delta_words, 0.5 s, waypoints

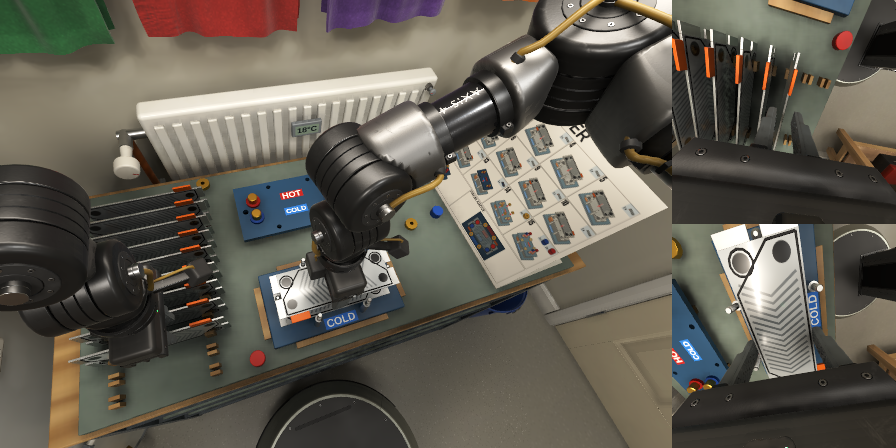R 52 531 178, 0 100 -1, 32 -1 -95, 75. L -196 517 90, 0 100 0, 32 0 -95, 22. Base. Camera 638, 10 87 48, 99 -12 0

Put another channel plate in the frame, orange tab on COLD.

R down 58 tipaway 0 close 9 L down 33 near 1 tipaway 0 B500500500
